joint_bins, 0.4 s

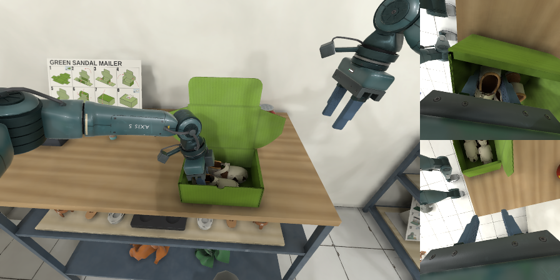R joints 94 44 -70 77 96 -107 -53, 529 -259 260, 0 16 -99, 100 -1 0, 50. L joints 93 23 -110 86 -80 61 -30, 494 50 41, 0 -20 -98, 100 0 0, 44. Torso joints 356. Base. Head 4 38. Camera 115 6 497, 79 6 -61, 7 -100 0

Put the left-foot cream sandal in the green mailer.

129 115 127 116 125 130 129 116 138 129 128 132 135 132 129 129 128 128 128 128 128 128
